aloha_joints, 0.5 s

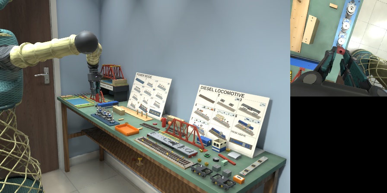R joints 134 72 37 129 89 80 -24, 537 -403 168, -1 -12 -99, -97 24 -2, 21. Torso joints 673. Base. Camera -559 -1681 529, 78 59 -22, 61 -79 3
[2.339, 1.259, 0.649, 2.258, 1.559, 1.404, -0.423, 0.19, 0.673, 0.000, 0.000, 0.000]

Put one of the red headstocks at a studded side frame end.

[2.326, 1.255, 0.643, 2.255, 1.552, 1.389, -0.421, 0.10, 0.673, 0.000, 0.000, 0.000]
